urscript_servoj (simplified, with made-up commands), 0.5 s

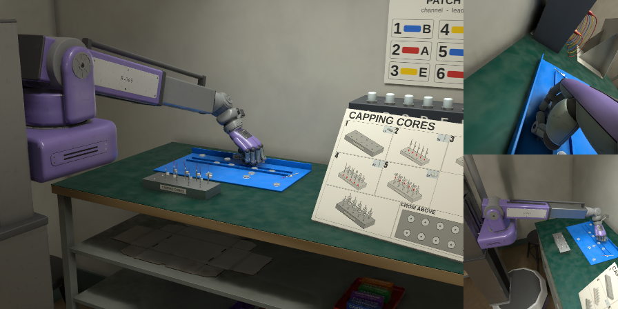R joints -6 74 260 -37 -76 112, 796 -31 801, 14 3 -99, -6 -100 -3, 0, tips 18 38 103, 19 56 103, 6 36 87, -9 32 78, -18 32 70. Torso joints 703. Base. Camera -752 -1071 1341, 78 57 -26, 59 -81 0
servoj([-0.1056, 1.2945, 0.260, -0.6463, -1.3275, 1.9541])
rq_move(255)
set_thumb([0.018, 0.038, 0.103])
set_index([0.019, 0.056, 0.103])
set_middle([0.006, 0.036, 0.087])
set_ring([-0.009, 0.032, 0.078])
set_little([-0.018, 0.032, 0.070])
set_torso([0.703])
set_base([0.000, 0.000, 0.0000])

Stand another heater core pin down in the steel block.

servoj([-0.1053, 1.2973, 0.259, -0.6460, -1.3301, 1.9519])
rq_move(254)
set_thumb([0.018, 0.041, 0.102])
set_index([0.019, 0.052, 0.102])
set_middle([0.006, 0.033, 0.080])
set_ring([-0.008, 0.030, 0.071])
set_little([-0.017, 0.031, 0.064])
set_base([0.000, 0.000, -0.0001])
